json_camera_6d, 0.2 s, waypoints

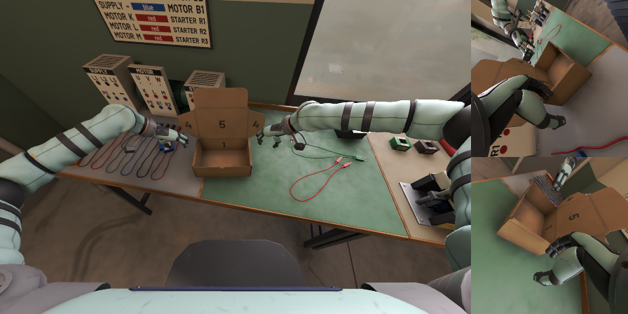R 127 -52 621, 3 49 87, -93 -31 20, 43, tips 13 12 104, 18 67 106, 3 67 105. L -227 -43 611, 1 38 92, -99 12 -3, 45, tips 13 -10 104, 18 -68 105, 4 -68 105. Base. Head 0 50. Camera 1431, 0 -59 -81
{"right": {"position": [0.127, -0.052, 0.621], "rotation": [-0.369, 0.817, -0.443, -0.929, -0.311, 0.201], "gripper": 0.043, "thumb": [0.013, 0.012, 0.104], "index": [0.018, 0.067, 0.106], "middle": [0.003, 0.067, 0.105]}, "left": {"position": [-0.227, -0.043, 0.611], "rotation": [0.120, 0.916, -0.383, -0.993, 0.115, -0.035], "gripper": 0.045, "thumb": [0.013, -0.010, 0.104], "index": [0.018, -0.068, 0.105], "middle": [0.004, -0.068, 0.105]}, "base": [0.000, 0.000, 0.000], "head": [0.001, 0.874]}

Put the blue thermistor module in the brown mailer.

{"right": {"position": [0.183, -0.064, 0.612], "rotation": [-0.644, 0.631, -0.432, -0.765, -0.524, 0.375], "gripper": 0.055, "thumb": [0.013, 0.003, 0.104], "index": [0.018, 0.076, 0.106], "middle": [0.003, 0.076, 0.105]}, "left": {"position": [-0.283, -0.058, 0.610], "rotation": [0.248, 0.887, -0.390, -0.968, 0.215, -0.128], "gripper": 0.057, "thumb": [0.013, -0.002, 0.104], "index": [0.018, -0.077, 0.105], "middle": [0.004, -0.077, 0.105]}, "base": [0.000, 0.000, 0.000], "head": [0.001, 0.874]}
